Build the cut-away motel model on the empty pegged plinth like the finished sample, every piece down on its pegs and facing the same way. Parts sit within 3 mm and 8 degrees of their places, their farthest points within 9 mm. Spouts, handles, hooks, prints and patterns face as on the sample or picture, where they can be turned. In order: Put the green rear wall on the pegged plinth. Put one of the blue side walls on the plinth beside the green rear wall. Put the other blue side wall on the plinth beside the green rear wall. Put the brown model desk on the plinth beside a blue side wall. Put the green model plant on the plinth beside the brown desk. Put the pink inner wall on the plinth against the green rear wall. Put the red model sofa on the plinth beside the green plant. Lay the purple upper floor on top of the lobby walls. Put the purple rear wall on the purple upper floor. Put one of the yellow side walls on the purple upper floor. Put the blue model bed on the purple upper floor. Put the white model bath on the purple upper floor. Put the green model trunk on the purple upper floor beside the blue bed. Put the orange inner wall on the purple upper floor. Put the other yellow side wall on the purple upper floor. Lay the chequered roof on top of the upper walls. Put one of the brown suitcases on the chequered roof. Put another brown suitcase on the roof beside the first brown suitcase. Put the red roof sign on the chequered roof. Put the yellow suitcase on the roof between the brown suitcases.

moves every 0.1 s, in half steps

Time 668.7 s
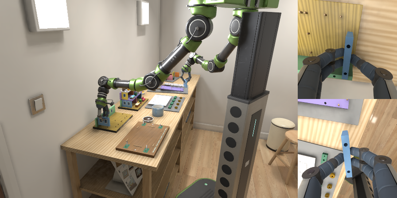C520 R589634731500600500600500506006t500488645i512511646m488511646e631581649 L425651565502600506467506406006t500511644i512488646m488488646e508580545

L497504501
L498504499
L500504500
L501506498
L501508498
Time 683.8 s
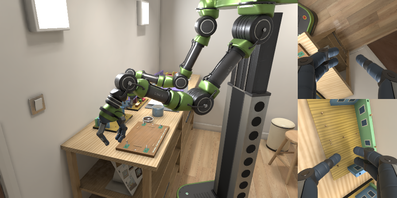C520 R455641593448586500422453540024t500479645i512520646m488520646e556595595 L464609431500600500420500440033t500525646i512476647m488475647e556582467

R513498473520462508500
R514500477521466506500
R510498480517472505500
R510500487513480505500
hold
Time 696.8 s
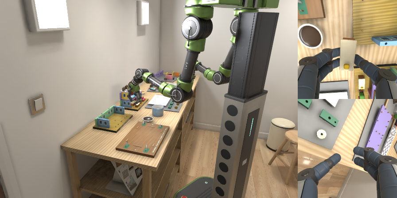C520 R583640709474582550473444578024t500479645i512520646m488520646e634597620 L473640607500600500412500547016t500517644i512483646m488484646e549600539

B470539513
B474534511
B478529509
B483524507
B487518505
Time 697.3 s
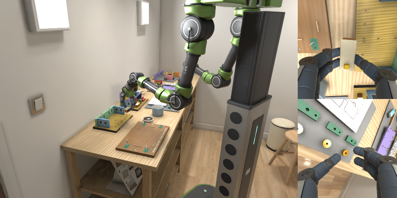C520 R572640687472582549470444577024t500479645i512520646m488520646e626597600 L465640581500600500410500544016t500517644i512483646m488484646e544600516

B491511503
hold
L504498502
hold
hold
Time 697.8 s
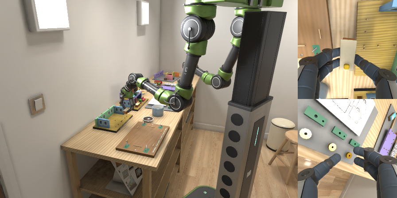C520 R570641684471582549470444577024t500479645i512520646m488520646e625597597 L464641577500600500410500544016t500517644i512483646m488484646e543600512

hold
hold
L485498489501498498500
L468500489499496497500
L445506482498492495500
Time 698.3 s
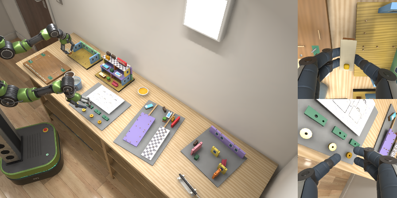C550 R397816503556582508583444499024t500479645i512520646m488520646e296773485 L339816644500600500574500567016t500517644i512483646m488484646e250775594

L506516572496490504500
L504536578496488504500
L502556574496490504500
L498574554498492504500
L498578534
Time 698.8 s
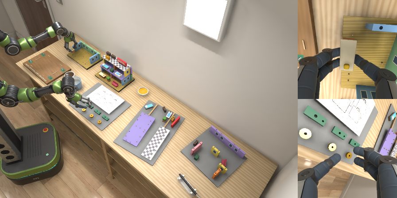C550 R398817503556582508583444499024t500479645i512520646m488520646e296773485 L341825658496600496569505572016t500517644i512483646m488484646e257773601

L498568514
L498552504
L498530500
L498514498
hold
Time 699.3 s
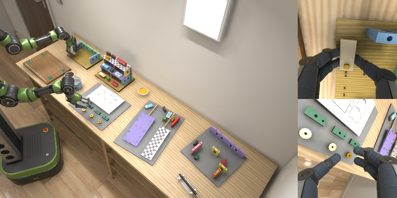C550 R398817502556582508583444498024t500479645i512520646m488520646e296773485 L341836660496600496568505573016t500517644i512483646m488484646e258772602

L498500498
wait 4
L500498498
hold
hold
hold
L500502496
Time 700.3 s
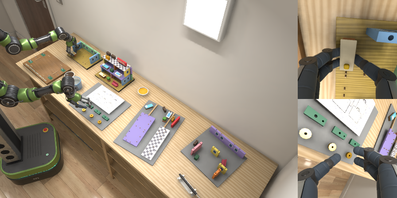C550 R398817503556582508583444499024t500479645i512520646m488520646e296773485 L341836660496600497568505573016t500517644i512483646m488484646e258772602

L502504496500500498500
L502506496
L500504498
L498506498
L498508498
